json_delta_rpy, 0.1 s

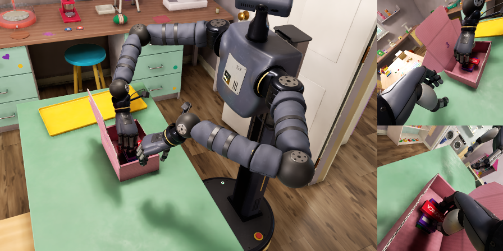R 518 -42 907, 12 1 -99, -6 100 0, 24, tips 16 27 124, 21 66 125, 4 66 125, -13 64 122, -27 63 109. L 490 158 1024, -7 -12 -99, -85 53 0, 37, tips 15 -21 124, 21 -73 125, 4 -73 125, -13 -73 122, -28 -75 109. Base. Camera 780 917 1853, -36 -67 -64, -91 42 7

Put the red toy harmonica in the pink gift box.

{"right": {"position": {"x": 0.4, "y": 0.0, "z": -1.7}, "grip": 0.10, "thumb": {"thumb_x": 0.1, "thumb_y": -4.1, "thumb_z": 1.5}, "index": {"index_x": 0.1, "index_y": 2.4, "index_z": 0.8}, "middle": {"middle_x": -0.1, "middle_y": 1.7, "middle_z": 1.0}, "ring": {"ring_x": -0.6, "ring_y": 1.5, "ring_z": 0.1}}}
